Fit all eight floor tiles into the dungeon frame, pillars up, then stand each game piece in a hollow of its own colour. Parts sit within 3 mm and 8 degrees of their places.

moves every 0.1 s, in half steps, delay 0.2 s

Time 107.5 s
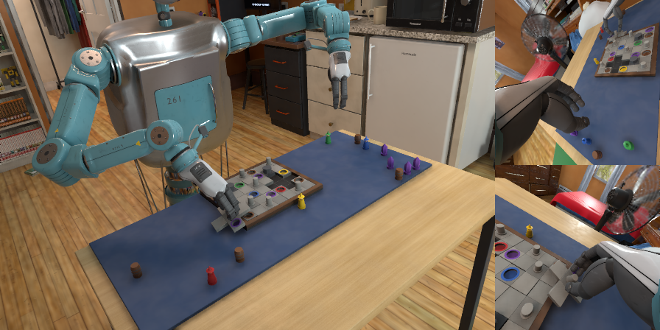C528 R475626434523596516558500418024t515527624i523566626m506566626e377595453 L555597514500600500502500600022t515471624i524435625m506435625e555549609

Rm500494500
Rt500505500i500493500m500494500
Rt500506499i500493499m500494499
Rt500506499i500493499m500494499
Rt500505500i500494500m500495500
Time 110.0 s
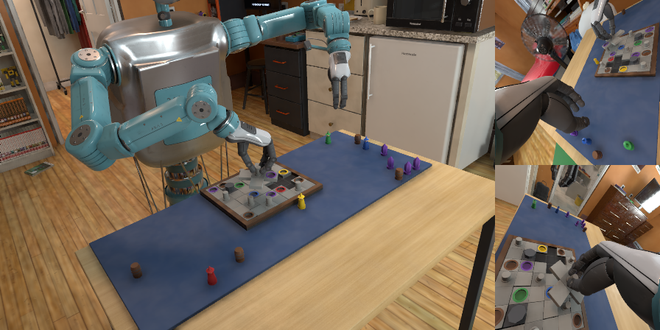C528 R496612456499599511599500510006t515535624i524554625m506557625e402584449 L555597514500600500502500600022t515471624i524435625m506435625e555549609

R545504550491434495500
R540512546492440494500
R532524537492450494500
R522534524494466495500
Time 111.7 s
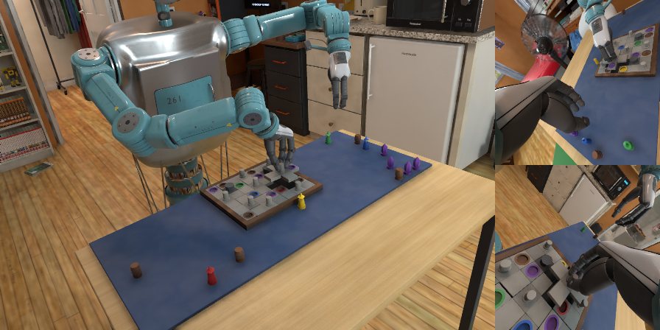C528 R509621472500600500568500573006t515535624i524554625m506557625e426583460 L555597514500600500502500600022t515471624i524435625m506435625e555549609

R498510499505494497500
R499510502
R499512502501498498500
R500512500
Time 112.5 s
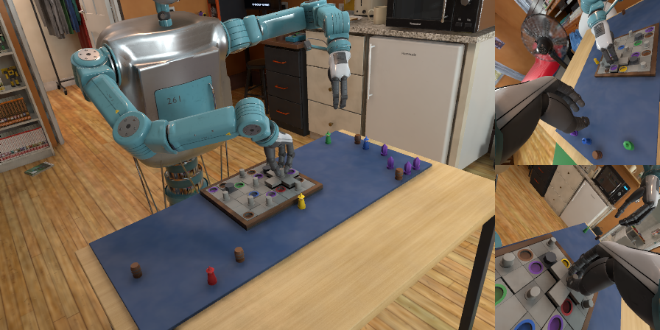C528 R509625472502600502566497575006t515535624i524554625m506557625e425586461 L555597514500600500502500600022t515471624i524435625m506435625e555549609

R500510500
R500510500
hold
R502504501t499509497i499496498m500495497
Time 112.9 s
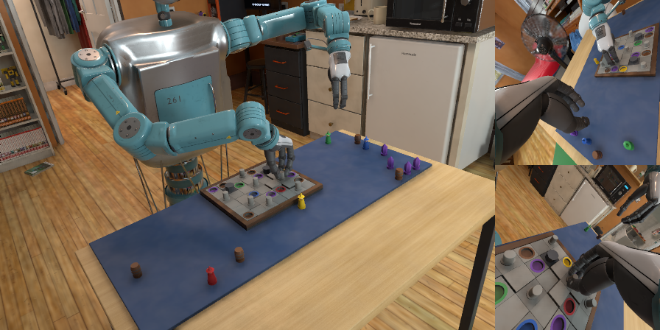C528 R509627472502600502566497575006t515535624i524554625m506557625e425587461 L555597514500600500502500600022t515471624i524435625m506435625e555549609

hold
R500500500
Re498494493
hold
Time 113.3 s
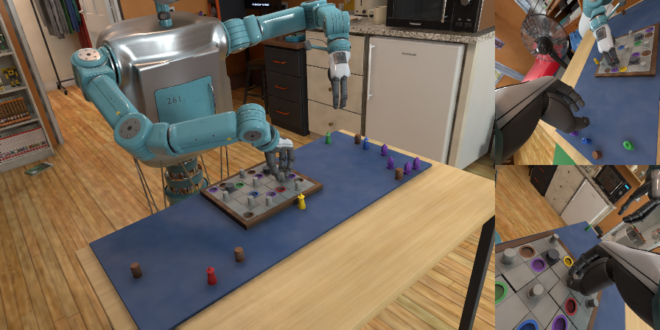C528 R509628472502600502566497575006t515535624i523554625m507557625e425587461 L555597514500600500502500600022t515471624i524435625m506435625e555549609

hold
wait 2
Lt500503501i500496501m500502499
Lt499513502i498484503m499513489
Lt500527502i497471502m499519472
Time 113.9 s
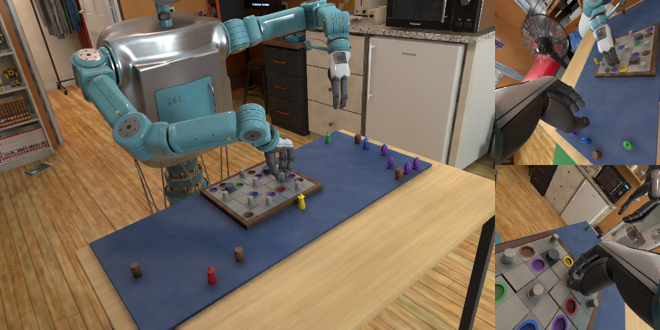C528 R509628472502600502566497575006t515535624i524555625m507557625e425586460 L555597514500600500502500600022t515471624i524435625m506435625e555549609

Lt501531499i494469498m500518459
Lt501528496i495476495m501508466
Li494487496m501502478
Li497492497
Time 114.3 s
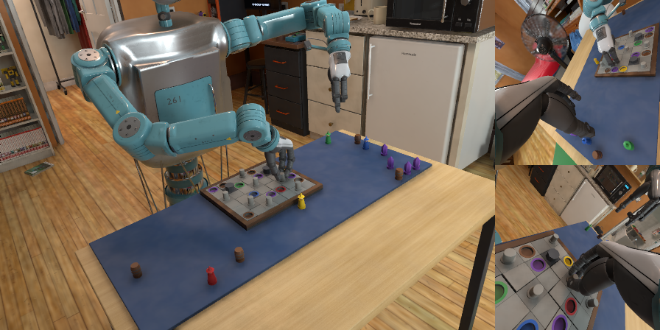C528 R509628472502600502566497575006t515535624i524555625m507557625e425586461 L555597514500600500502500600049t515495627i521407628m505455597e555549609

Lm500500495
hold
hold
Rt500506498i500498499m499496498 L503502500500498500500t500491501i500503500
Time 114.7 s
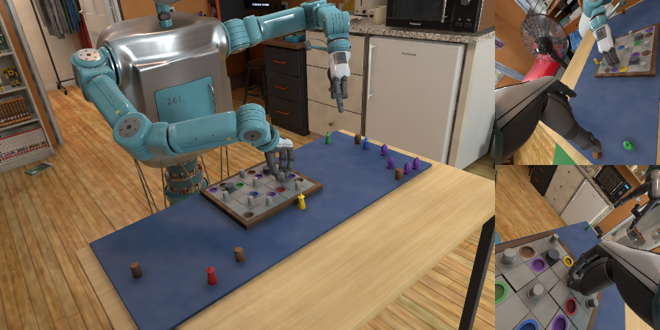C528 R509628472502600502566497575006t515535624i524555625m507557625e425586461 L555597514500600500502500600069t515512623i516398625m506456575e555549609

Rt500501500i500499500m500499500 L505504497500496500500t500485501i500509500
Rt500499500i500501500m500501500 L514508495500490500500t500483501i500510500
Rt500499500i500502500m500502500 L525514491500484500500t500486501
Rt500498500i500502500m500502500 L533520487500476500500t500486500i500508499
Rt500498500i500503500m500503500 L538524484500472500500t499487500i499511500
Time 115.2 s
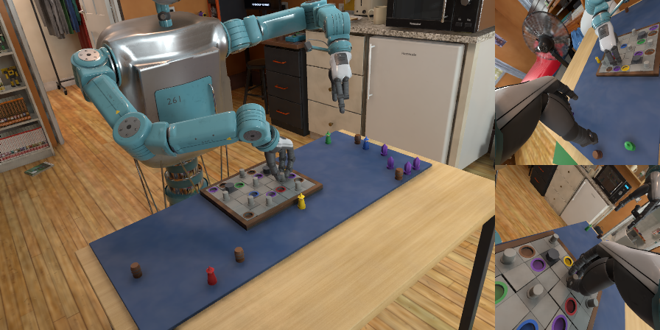C528 R509628472502600502566497575007t515534624i524555625m506558625e425586461 L557598513500600500498500600051t516498624i516408626m506456574e555550609

R500496500t500495500i500507500m500505500 L544528483500470500500t500489500i500512500
R500486500t500496500m500505500 L545528482498468499500t500490500i500512500
R496468499t500498500i500505500 L545528482500468497500t500492500i500512500
R489452494500504500500 L544528483501468498500t500499500i500505500
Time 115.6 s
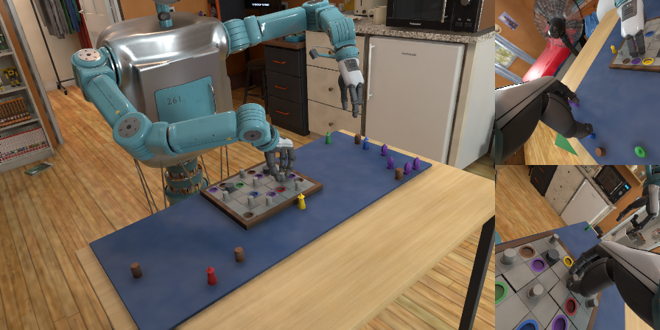C528 R509628472502600502566497575014t515531624i524559625m506561625e425586460 L565603510499600501479499598030t515483624i515419626m506456574e556550606

R472446483500512500500 L544528483500468500500t500498499i500505499m500500499
R452450470500520500500 L545528482498468499500t501500500i500503500m501500500
R429460455500530500500 L545528482498468499500t500497500i500504500e505496468
R410470443500538503500i500501500 L542526482498468499500t500497500m500500501
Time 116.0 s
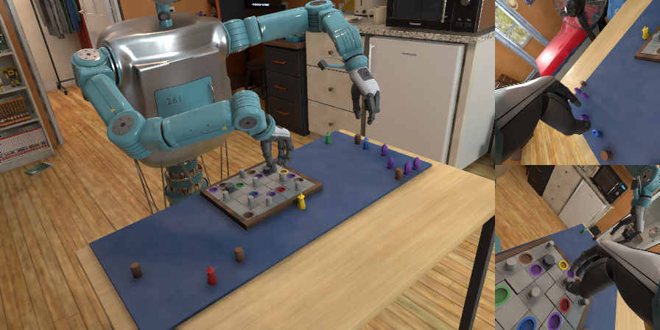C528 R507619470503600502569497573020t515529624i524564625m506565625e422584457 L574609506499600501456499590020t515478624i515429625m506456574e558550600

R401476438500540503500 L538526484501472498500t500498500
R398476438502542501500 L533528487501476498500t500494499i500506499m500500498
R398476436502542501500 L523528493500484500500t499500500i500501500m499500500
R398476436500542503500e386480490 L512526497498490499500t500496499i500505499m500500499
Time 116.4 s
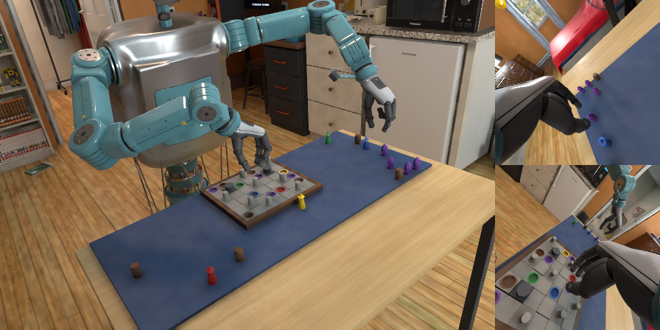C528 R489612459502600501585498553021t515529624i524565625m506565625e401584449 L583615503499600500437499578015t515475624i516433625m506456574e559550592

R398476436500542503500 L506520499t500501500i500498500m500500501
R398474438500542503500 L501512498
R398476438500542503500 Lt500502501
R398476436500542503500
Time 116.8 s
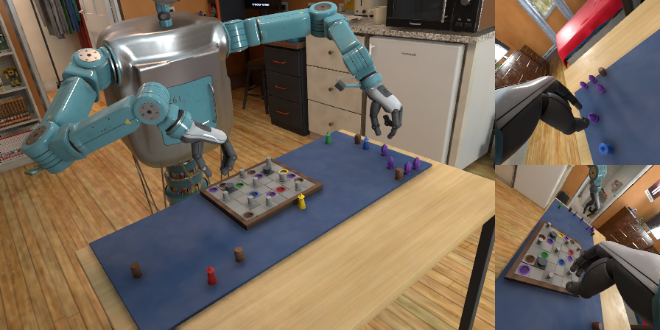C528 R467606445502600500597498524021t515529624i524565625m506565625e377581446 L587620502500600500431500572010t515472624i516436625m506456573e559552589

R400476437502542501500
R403476439502540501500
R417478447500534503500 L500500500
R434484458500528503500
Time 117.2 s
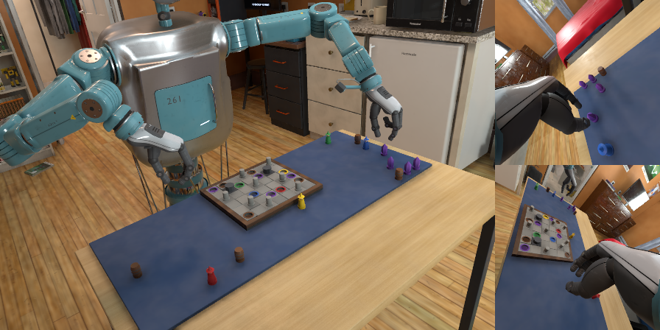C528 R445601432501600500600499492021t515529624i524565625m506565625e356575450 L587621501500600500431500572013t515474624i516434625m506456574e559552589

R458490472499518502500
R478496486499508502500
R492498494
R498500499
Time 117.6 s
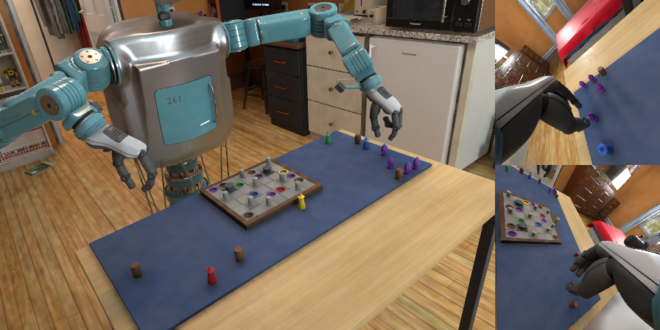C528 R431597423500600500596500472021t515529624i524565625m506565625e344570455 L587621501500600500431500572013t515474624i516434625m506456574e559552589

R500500500500500500500
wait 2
L500502500
L500504500500498500500
L501512498500496500500
L501520498500496500500
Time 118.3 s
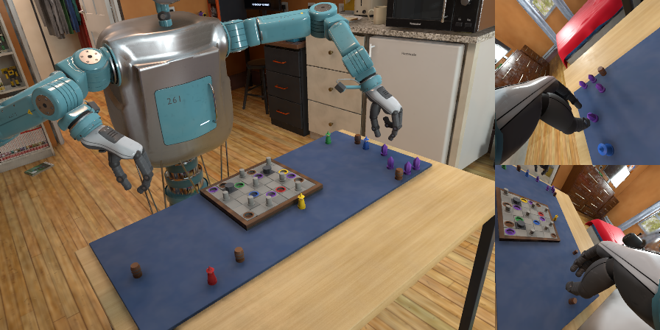C528 R430597422500600500596500471021t515529624i524565625m506565625e344570455 L587621501500600500431500572013t515474624i516434625m506456574e559552589

L501528498
L500532500500498500500
L500528500
L500524500
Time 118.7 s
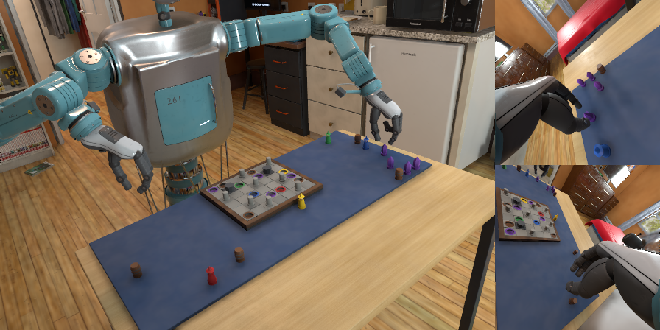C528 R430597422500600500596500471021t515529624i524565625m506565625e344570455 L587625501500600500429500571013t515474624i516434625m506456574e559553587

L500514500
L500508500
hold
hold
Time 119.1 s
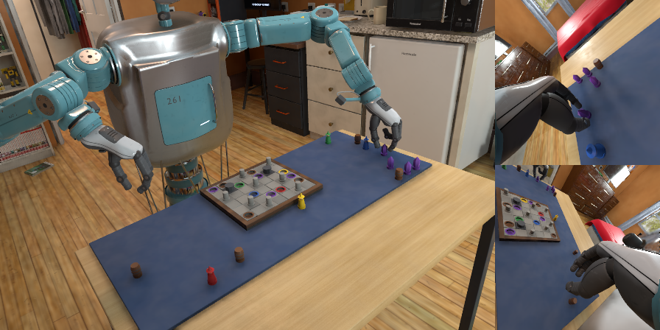C528 R430597422500600500596500471021t515529624i524565625m506565625e344570455 L587630501500600500429500570013t515474624i516434625m506456574e559556586

hold
Lt500494500i500503500
hold
Lt500494500i500503500
Lt500495500i500504500
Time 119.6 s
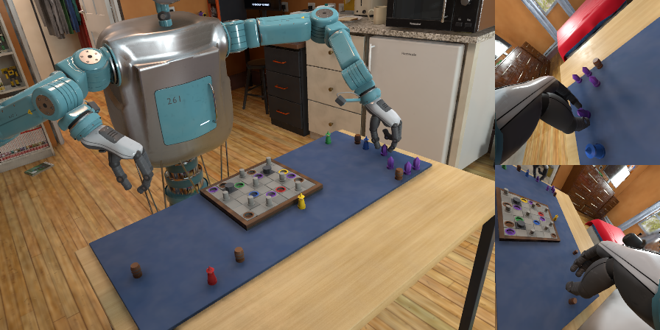C528 R430597422500600500596500471021t515529624i524565625m506565625e344570455 L587630501500600500429500570010t515471625i516435625m506456574e559556586

Lt500495500
Lt500495500i500504500
Lt500498499i500501499
Lt500495498i500505498m500500498
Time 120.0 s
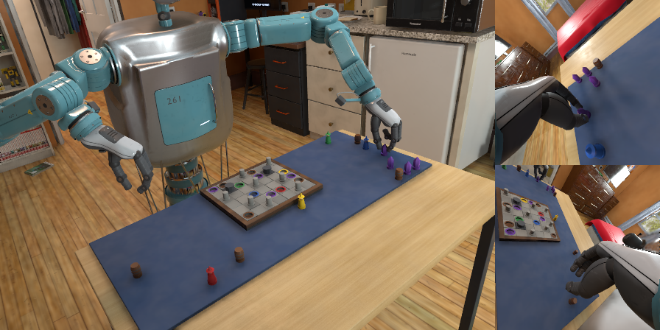C528 R430597422500600500596500471021t515529624i524565625m506565625e344570455 L587630501500600500429500570003t515466625i516438625m506456574e559556586

L500498500m500500497
L499492502t501494498i501506499
L493476499m500500497
L482456496500502500500m500500497
